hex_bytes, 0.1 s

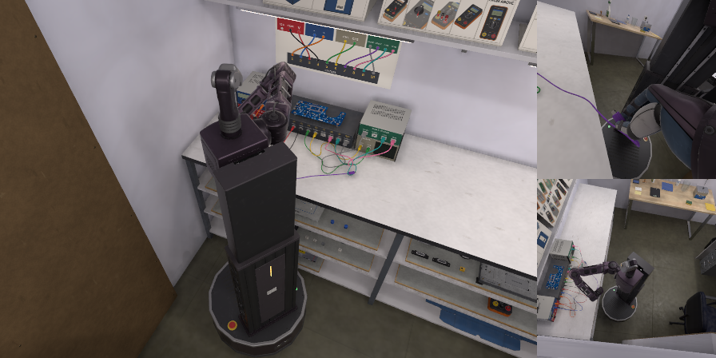R -65 1158 1113, 34 93 13, 36 0 -93, 3, tips 15 31 104, 15 47 106, 4 45 106, -10 39 103, -23 40 91. Base. Camera 2125, -2 76 65, 100 3 0

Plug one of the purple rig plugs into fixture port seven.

77A7EA7A980A8087EBFFF800800800800800800800800800800800800800800800800800800
